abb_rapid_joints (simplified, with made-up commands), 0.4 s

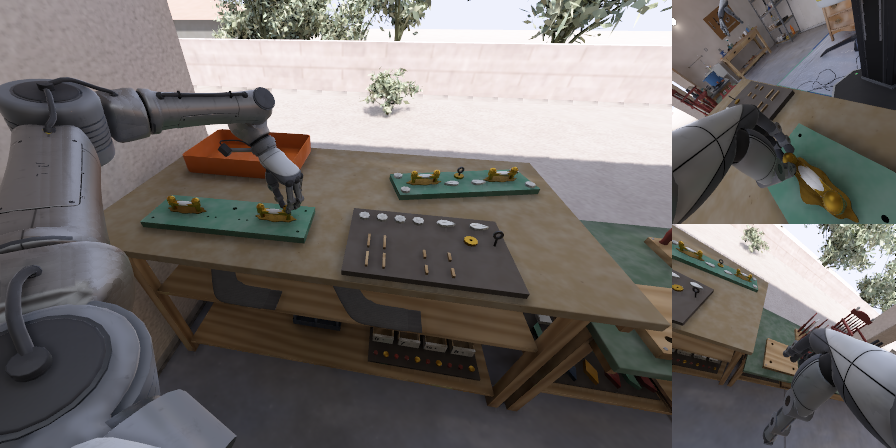R joints 16 136 -14 127 109 -36 35, 502 -451 254, 0 0 -100, 100 0 0, 104, tips 9 -10 133, 25 112 135, 7 113 135, -11 113 131. L joints 81 84 -85 85 141 -75 -86, 583 453 67, 1 0 -100, 6 100 0, 11, tips 16 -36 134, 26 -64 136, 7 -62 135, -11 -47 60. Torso joints 572. Base. Head 29 39. Camera 129 43 482, 68 38 -63, 49 -87 0
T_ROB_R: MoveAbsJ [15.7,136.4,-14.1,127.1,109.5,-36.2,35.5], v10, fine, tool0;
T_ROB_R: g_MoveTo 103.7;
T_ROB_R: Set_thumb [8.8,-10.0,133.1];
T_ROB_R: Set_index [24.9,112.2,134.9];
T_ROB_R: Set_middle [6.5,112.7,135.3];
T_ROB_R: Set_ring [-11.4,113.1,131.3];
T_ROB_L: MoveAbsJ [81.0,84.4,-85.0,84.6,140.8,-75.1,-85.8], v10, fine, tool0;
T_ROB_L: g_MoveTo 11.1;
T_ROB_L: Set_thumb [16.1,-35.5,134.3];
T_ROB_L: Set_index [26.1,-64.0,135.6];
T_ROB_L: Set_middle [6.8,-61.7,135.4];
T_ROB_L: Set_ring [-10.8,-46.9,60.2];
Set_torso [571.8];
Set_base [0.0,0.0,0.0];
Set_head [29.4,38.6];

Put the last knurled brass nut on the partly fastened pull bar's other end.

T_ROB_R: MoveAbsJ [16.0,136.5,-14.3,127.3,109.5,-36.1,35.5], v10, fine, tool0;
T_ROB_L: MoveAbsJ [82.6,72.9,-84.4,73.4,135.4,-101.3,-117.8], v150, fine, tool0;
T_ROB_L: g_MoveTo 0.0;
T_ROB_L: Set_thumb [12.1,-49.2,130.2];
T_ROB_L: Set_index [24.0,-54.2,132.2];
T_ROB_L: Set_middle [6.7,-57.2,133.7];
T_ROB_L: Set_ring [-10.8,-46.1,60.6];
Set_base [0.0,0.1,0.0];
Set_head [29.3,38.7];
